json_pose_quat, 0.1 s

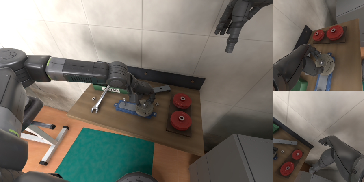R 472 -160 1264, 0 0 -100, 100 0 0, 96, tips 15 -12 123, 21 106 124, 4 106 125, -13 107 122, -28 104 102. L 426 54 959, 0 0 -100, -61 79 0, 35, tips 15 -22 124, 24 -72 125, 6 -72 125, -10 -40 66, -22 -39 59. Base. Head 14 46. Camera 81 -2 1414, 66 18 -73, 24 -97 -2
{"right": {"position": [0.472, -0.160, 1.264], "rotation": [0.000, 0.707, 0.707, 0.001], "gripper": 0.096, "thumb": [0.015, -0.012, 0.123], "index": [0.021, 0.106, 0.124], "middle": [0.004, 0.106, 0.125], "ring": [-0.013, 0.107, 0.122], "little": [-0.028, 0.104, 0.102]}, "left": {"position": [0.426, 0.054, 0.959], "rotation": [0.001, 0.320, -0.947, -0.002], "gripper": 0.035, "thumb": [0.015, -0.022, 0.124], "index": [0.024, -0.072, 0.125], "middle": [0.006, -0.072, 0.125], "ring": [-0.010, -0.040, 0.066], "little": [-0.022, -0.039, 0.059]}, "base": [0.000, 0.000, 0.000], "head": [0.245, 0.802]}

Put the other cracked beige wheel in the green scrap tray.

{"left": {"position": [0.426, 0.053, 0.945], "rotation": [0.001, 0.321, -0.947, -0.001], "thumb": [0.015, -0.021, 0.124], "ring": [-0.010, -0.041, 0.065], "little": [-0.021, -0.039, 0.059]}}
